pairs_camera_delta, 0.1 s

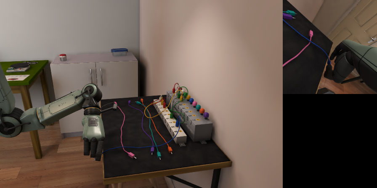R -171 248 838, -5 98 20, 22 20 -95, 10, tips 23 36 129, 23 77 131, 8 52 89, -14 49 80. Base. Camera 529, 0 -93 -38

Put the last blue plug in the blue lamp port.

position x=+0 y=+4 z=+1 grip=+1 thumb thumb_x=+0 thumb_y=+0 thumb_z=+0 index index_x=+0 index_y=+0 index_z=+0 middle middle_x=+0 middle_y=+0 middle_z=+0 ring ring_x=+0 ring_y=+0 ring_z=+0 | base forward=+0 left=+0 turn_left=+0.0
